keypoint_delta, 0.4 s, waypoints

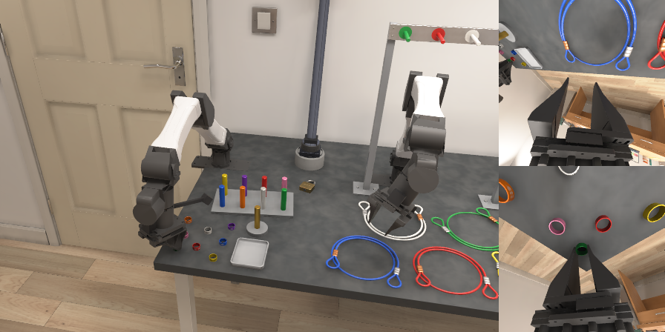R -188 783 894, -7 100 -7, 73 0 -68, 19. L 313 671 835, -47 87 -14, 73 30 -61, 44. Camera 797, 0 52 86, 100 0 0

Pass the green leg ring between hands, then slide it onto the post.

R501491496501500492495499498 L497500499494499498497498501
